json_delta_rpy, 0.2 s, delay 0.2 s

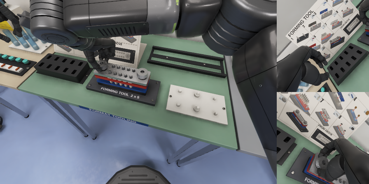R 495 129 98, 0 0 -100, 95 -31 0, 26, tips 9 22 124, 24 61 124, 8 65 126, -10 41 57, -21 41 52. L 531 393 182, 7 -4 -100, -84 53 -8, 18, tips 15 -30 125, 24 -63 126, 6 -63 125, -10 -40 66, -21 -39 60. Camera 159 4 399, 58 -1 -81, 0 -100 0

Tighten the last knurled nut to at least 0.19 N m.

{"right": {"position": {"x": -0.9, "y": -0.3, "z": -0.3}, "rotation": {"roll": 0.4, "pitch": 0.0, "yaw": -3.8}, "grip": 0.11, "middle": {"middle_x": -0.4, "middle_y": -1.4, "middle_z": -0.5}, "ring": {"ring_x": -0.9, "ring_y": 0.3, "ring_z": -0.7}}, "left": {"position": {"x": 0.2, "y": -0.3, "z": 0.0}}}
